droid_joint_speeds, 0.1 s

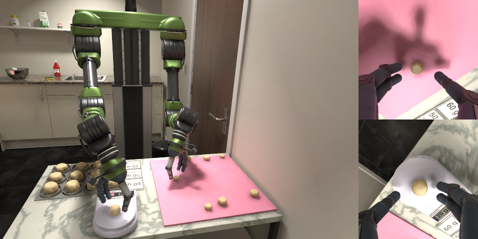R joints -8 43 59 24 -70 141, 753 -82 89, 0 0 -100, -71 -71 0, 65, tips 0 -41 146, 12 41 147, -12 40 147. L joints -2 9 106 26 -84 141, 556 156 52, 0 0 -100, 70 -71 0, 57, tips 0 38 146, 12 -37 147, -12 -37 147. Torso joints 638. Base. Camera 1361 -34 563, -92 22 -32, 22 97 4

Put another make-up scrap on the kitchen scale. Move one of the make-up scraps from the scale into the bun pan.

[0.00, -0.02, -0.13, 0.03, 0.14, -0.08, 0.65, 0.000, 0.038, 0.001, 0.000, -0.035, 0.000, 0.000, -0.035, 0.001, -0.01, -0.03, -0.15, 0.01, 0.16, -0.08, 0.71, 0.000, -0.038, 0.001, 0.000, 0.034, 0.001, 0.000, 0.035, 0.001, 0.000, 0.000, 0.000, 0.00]
